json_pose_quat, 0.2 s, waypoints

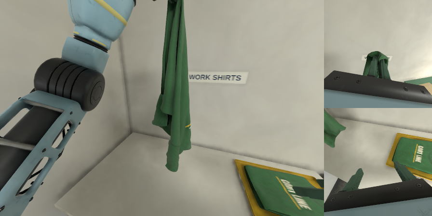R 431 -321 364, 56 32 -76, 49 -87 0, 89. L 565 132 910, 94 -34 -8, -35 -94 -1, 6. Base. Head 17 20. Camera 102 27 682, 90 28 -34, 30 -96 0
{"right": {"position": [0.431, -0.321, 0.364], "rotation": [0.089, -0.908, -0.239, -0.333], "gripper": 0.089}, "left": {"position": [0.565, 0.132, 0.910], "rotation": [0.115, 0.724, -0.132, 0.667], "gripper": 0.006}, "base": [0.000, 0.000, 0.000], "head": [0.300, 0.350]}

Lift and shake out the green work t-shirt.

{"right": {"position": [0.431, -0.298, 0.371], "rotation": [0.096, -0.894, -0.241, -0.365], "gripper": 0.077}, "left": {"position": [0.565, 0.132, 0.911], "rotation": [0.115, 0.723, -0.132, 0.668], "gripper": 0.007}}
